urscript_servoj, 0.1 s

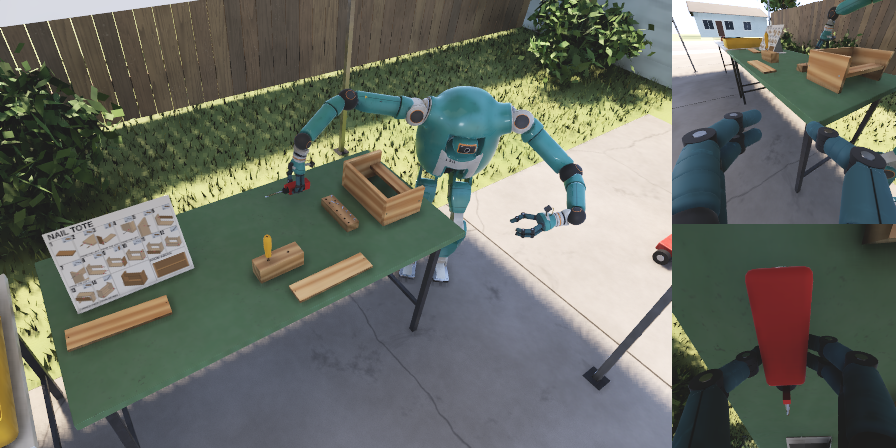R joints 27 105 -37 62 114 -59 -67, 374 -762 75, 12 -17 -98, 79 61 -1, 35, tips 0 -26 145, 12 26 146, -12 26 146. L joints 50 58 -23 80 135 -67 6, 552 189 126, 12 -96 -25, -99 -11 -4, 49, tips 0 34 146, 12 -33 146, -12 -33 146. Torso joints 422. Base. Camera 1965 -497 1359, -73 -3 -68, -9 100 5
servoj([0.4731, 1.8386, -0.6516, 1.0781, 1.9907, -1.0326, -1.1631]) # right
rq_move(184) # right
set_thumb([0.000, -0.026, 0.145]) # right
set_index([0.012, 0.026, 0.146]) # right
set_middle([-0.012, 0.026, 0.146]) # right
servoj([0.8772, 1.0200, -0.3984, 1.3906, 2.3621, -1.1728, 0.1081]) # left
rq_move(155) # left
set_thumb([0.000, 0.034, 0.146]) # left
set_index([0.012, -0.033, 0.146]) # left
set_middle([-0.012, -0.033, 0.146]) # left
set_torso([0.422])
set_base([0.000, 0.000, 0.0000])

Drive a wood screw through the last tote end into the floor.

servoj([0.4755, 1.8374, -0.6505, 1.0751, 1.9888, -1.0368, -1.1643]) # right
rq_move(214) # right
set_thumb([0.000, 0.013, 0.124]) # right
set_index([0.012, -0.007, 0.132]) # right
set_middle([-0.012, -0.007, 0.132]) # right
rq_move(154) # left
set_thumb([0.000, 0.033, 0.146]) # left
set_index([0.012, -0.034, 0.146]) # left
set_base([0.000, 0.000, -0.0026])
